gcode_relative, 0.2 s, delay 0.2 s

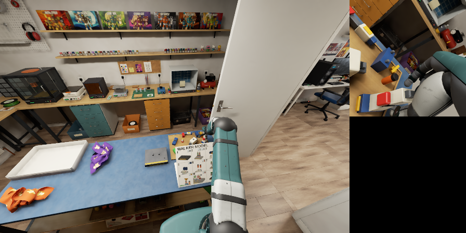R 715 -234 904, 4 -22 -97, 99 -9 6, 27, tips 15 18 124, 15 76 126, 7 44 74. Base. Head -9 38. Camera 25 160 1708, 78 -12 -62, -15 -99 0

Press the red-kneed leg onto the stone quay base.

G91 G1 X-0.2 Y-1.0 Z0.1 A7.6 B-1.0 C-9.4 S26.9
